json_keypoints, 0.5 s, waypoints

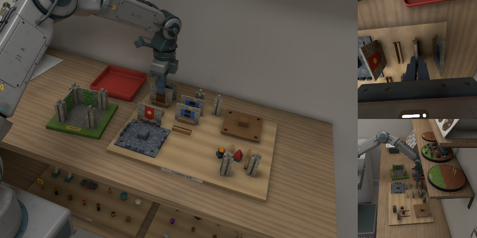R 676 -124 80, 0 0 -100, 100 4 0, 3. Camera -165 -442 685, 75 22 -63, 35 -93 9
{"arm": {"points": [676.1, -123.6, 199.6, 664.9, -124.2, 79.6, 688.0, -123.4, 79.6]}}

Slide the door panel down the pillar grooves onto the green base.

{"arm": {"points": [648.9, -97.5, 284.1, 639.5, -99.9, 164.0, 659.6, -98.9, 164.1]}}
